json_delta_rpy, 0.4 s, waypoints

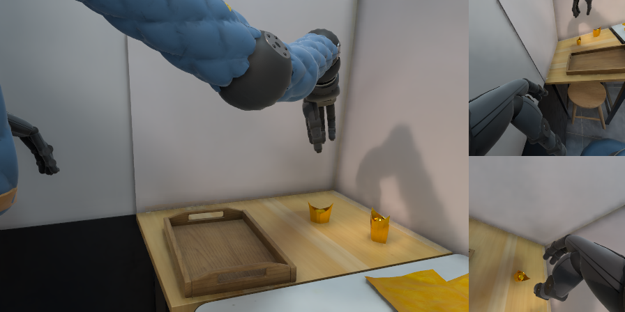R 654 -410 949, 10 -11 -99, 96 28 7, 51, tips 17 13 123, 27 80 125, 6 81 125, -16 81 121. L 314 73 908, -11 -21 -97, -98 19 7, 96, tips 17 13 122, 29 -106 123, 6 -107 125, -18 -107 121. Camera -230 -631 1123, 88 41 -23, 43 -90 0

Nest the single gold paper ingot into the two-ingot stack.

{"right": {"position": {"x": -0.7, "y": -0.5, "z": -57.8}, "rotation": {"roll": -0.1, "pitch": 0.0, "yaw": 0.0}, "grip": 0.54, "thumb": {"thumb_x": -0.7, "thumb_y": -0.1, "thumb_z": 0.3}, "index": {"index_x": -0.1, "index_y": 0.0, "index_z": -0.4}, "middle": {"middle_x": 0.0, "middle_y": 0.0, "middle_z": -0.4}, "ring": {"ring_x": -0.4, "ring_y": -0.2, "ring_z": 0.0}}, "left": {"position": {"x": -0.6, "y": -0.2, "z": -56.6}, "rotation": {"roll": -0.2, "pitch": 0.5, "yaw": 0.0}}}
